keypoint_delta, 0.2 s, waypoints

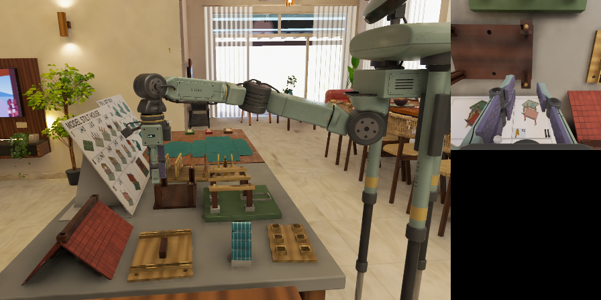R -198 285 871, 0 100 0, 8 0 -100, 35. Base. Camera 384, 0 24 97, 100 2 0

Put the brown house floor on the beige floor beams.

R501530499499500502499500502 B500500500
